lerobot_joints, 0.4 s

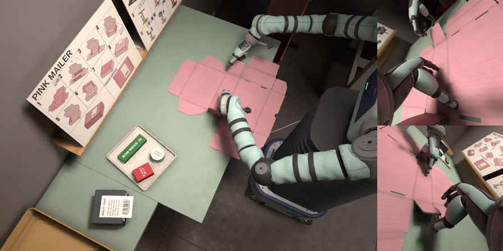R joints 41 35 -33 78 91 -65 -19, 548 -135 51, 6 12 -99, 49 86 14, 26, tips 12 13 90, 13 67 91, 5 37 62. L joints 52 34 -60 80 80 -51 1, 515 56 11, 1 -1 -100, -51 86 -2, 60, tips 12 11 103, 13 -87 104, 5 -37 63. Torso joints 300. Base. Camera 398 684 1178, 17 -36 -92, -90 -44 1
{"right_j1.pos": 41.2, "right_j2.pos": 34.8, "right_j3.pos": -33.5, "right_j4.pos": 78.0, "right_j5.pos": 91.0, "right_j6.pos": -65.1, "right_j7.pos": -19.2, "right_grip.pos": 33, "right_thumb_x.pos": 12.5, "right_thumb_y.pos": 12.7, "right_thumb_z.pos": 90.0, "right_index_x.pos": 13.1, "right_index_y.pos": 66.7, "right_index_z.pos": 91.4, "right_middle_x.pos": 5.0, "right_middle_y.pos": 36.8, "right_middle_z.pos": 62.4, "left_j1.pos": 51.8, "left_j2.pos": 34.4, "left_j3.pos": -60.0, "left_j4.pos": 79.7, "left_j5.pos": 80.2, "left_j6.pos": -51.3, "left_j7.pos": 0.9, "left_grip.pos": 75, "left_thumb_x.pos": 12.2, "left_thumb_y.pos": 11.0, "left_thumb_z.pos": 103.1, "left_index_x.pos": 12.7, "left_index_y.pos": -87.0, "left_index_z.pos": 103.6, "left_middle_x.pos": 5.4, "left_middle_y.pos": -36.6, "left_middle_z.pos": 62.6, "t1.pos": 299.8, "forward.pos": 0.0, "left.pos": 0.0, "turn_left.pos": 0.0}

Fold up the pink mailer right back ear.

{"right_j1.pos": 42.0, "right_j2.pos": 33.7, "right_j3.pos": -34.5, "right_j4.pos": 79.8, "right_j5.pos": 87.3, "right_j6.pos": -64.0, "right_j7.pos": -14.3, "right_grip.pos": 33, "right_thumb_x.pos": 16.4, "right_thumb_y.pos": 13.3, "right_thumb_z.pos": 89.5, "right_index_x.pos": 13.0, "right_index_y.pos": 66.3, "right_index_z.pos": 91.5, "right_middle_x.pos": 5.0, "right_middle_y.pos": 36.9, "right_middle_z.pos": 62.4, "left_j1.pos": 50.7, "left_j2.pos": 34.2, "left_j3.pos": -59.7, "left_j4.pos": 78.9, "left_j5.pos": 80.2, "left_j6.pos": -49.3, "left_j7.pos": -1.3, "left_grip.pos": 55, "left_thumb_x.pos": 15.1, "left_thumb_y.pos": -0.2, "left_thumb_z.pos": 106.0, "left_index_x.pos": 13.9, "left_index_y.pos": -74.9, "left_index_z.pos": 107.0, "left_middle_x.pos": 5.4, "left_middle_y.pos": -36.6, "left_middle_z.pos": 62.7, "t1.pos": 299.1, "forward.pos": 0.0, "left.pos": 0.0, "turn_left.pos": 0.0}
